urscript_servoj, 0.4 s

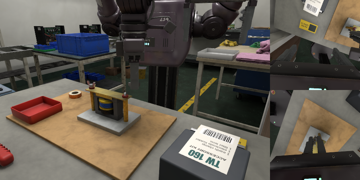R joints 138 -2 -127 87 -53 49 71, 485 30 128, 0 0 -100, 94 33 0, 12. L joints 160 28 -138 100 -78 55 142, 451 211 251, 0 0 -100, 0 -100 0, 110. Torso joints 572. Base. Camera 916 186 288, -88 -32 -36, -34 94 -1
servoj([2.4008, -0.0349, -2.2188, 1.5271, -0.9220, 0.8518, 1.2326]) # right
rq_move(228) # right
servoj([2.7872, 0.4852, -2.4172, 1.7525, -1.3573, 0.9630, 2.4746]) # left
rq_move(0) # left
set_torso([0.572])
set_base([0.000, 0.000, 0.0000])

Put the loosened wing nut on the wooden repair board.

servoj([2.3139, -0.0295, -2.1047, 1.5896, -0.9992, 0.7281, 1.5686]) # right
rq_move(255) # right
set_base([0.000, 0.000, 0.0002])
